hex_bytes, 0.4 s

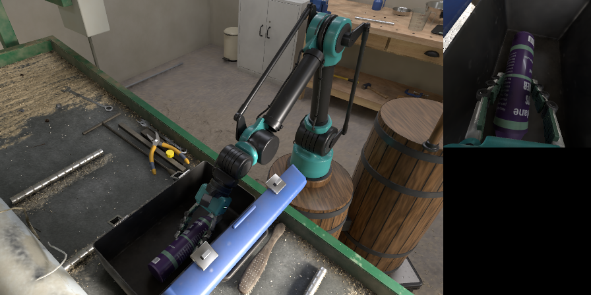R -94 749 501, -50 73 -47, -76 -10 65, 58. Camera 1707, 0 64 77, 100 1 0

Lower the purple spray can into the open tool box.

80080080080080080062D
